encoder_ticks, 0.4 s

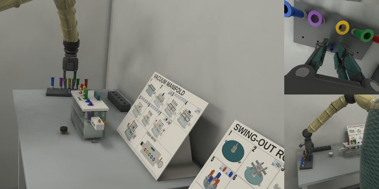R joints 116 -11 41 81 -44 -49 -10, 736 220 62, -1 0 -100, 95 -32 -1, 26. Torso joints 699. Camera 124 -1521 576, 51 82 -28, 86 -50 10
3365,1924,2510,2971,1549,1493,1939,26,699

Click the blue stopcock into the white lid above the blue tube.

3350,1917,2498,2965,1545,1508,1940,26,699
